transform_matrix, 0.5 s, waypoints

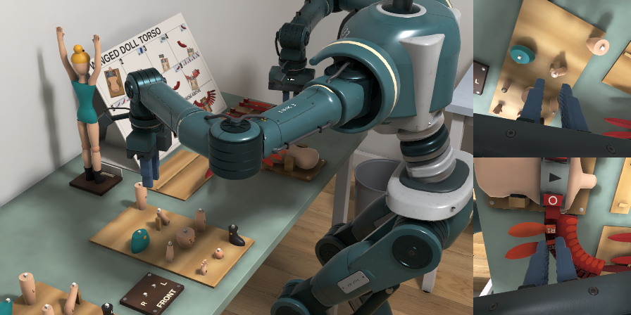R 301 -82 99, -1 0 -100, 95 30 -1, 11. L 396 399 139, 0 0 -100, 21 -98 0, 22. Base. Camera -351 1396 909, 41 -76 -50, -88 -48 1
right matrix: -0.303 0.953 -0.006 0.301 0.953 0.303 -0.005 -0.082 -0.003 -0.007 -1.000 0.099; gripper: 0.011
left matrix: 0.977 0.212 0.003 0.396 0.212 -0.977 -0.003 0.399 0.002 0.003 -1.000 0.139; gripper: 0.022
base: 0.000 0.000 0.000

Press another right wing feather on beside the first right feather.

right matrix: -0.308 0.951 -0.005 0.301 0.951 0.308 0.002 -0.083 0.004 -0.004 -1.000 0.090; gripper: 0.006
left matrix: 0.977 0.212 0.004 0.396 0.213 -0.977 -0.005 0.399 0.003 0.005 -1.000 0.139
